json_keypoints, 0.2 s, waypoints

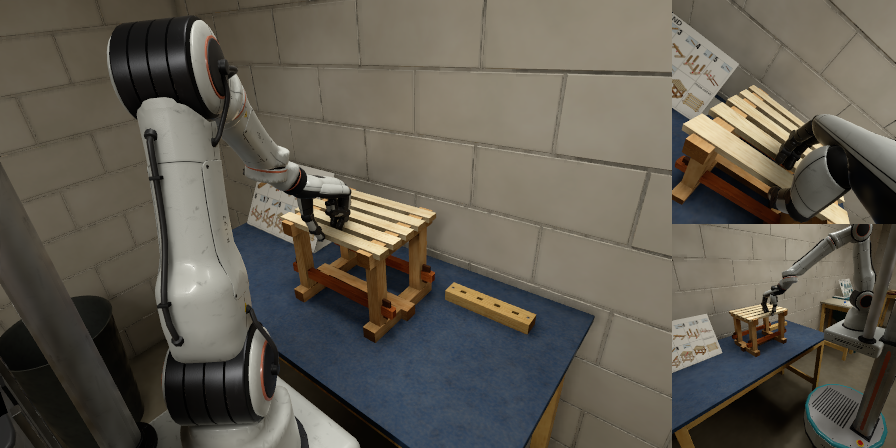R 551 315 291, 12 -1 -99, 99 0 12, 39, tips 21 36 176, 33 96 178, 10 97 177, -14 60 80, -31 60 73. Base. Camera -75 -380 804, 60 64 -47, 69 -72 -10
{"arm": {"points": [536.0, 316.5, 409.7, 521.7, 315.3, 287.0, 579.9, 315.2, 294.2], "thumb": [21.0, 36.4, 176.5], "index": [33.4, 96.2, 178.2], "middle": [10.2, 96.5, 177.2], "ring": [-14.0, 60.2, 80.0], "little": [-31.1, 59.6, 72.5]}, "base": [0.0, 0.0, 0.000]}

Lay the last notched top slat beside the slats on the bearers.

{"arm": {"points": [535.7, 315.8, 433.6, 514.7, 314.6, 310.1, 586.2, 314.5, 319.0], "thumb": [21.0, 30.4, 176.5], "index": [33.4, 102.2, 178.2], "middle": [9.2, 106.5, 178.2], "ring": [-14.0, 58.2, 85.0], "little": [-31.1, 56.6, 79.5]}, "base": [0.1, 0.0, 0.000]}
